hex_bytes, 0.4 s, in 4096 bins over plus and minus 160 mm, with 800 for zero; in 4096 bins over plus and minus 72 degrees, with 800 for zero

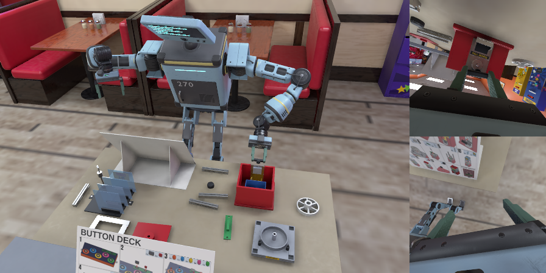R -521 728 1423, 3 98 -17, -98 0 -19, 110. L 217 969 1141, -18 39 -90, 98 8 -16, 45. Base. Camera 1074, -3 58 81, 100 5 0

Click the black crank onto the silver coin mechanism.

8008008008008008000008AE80C8438077DB887AE6800800800
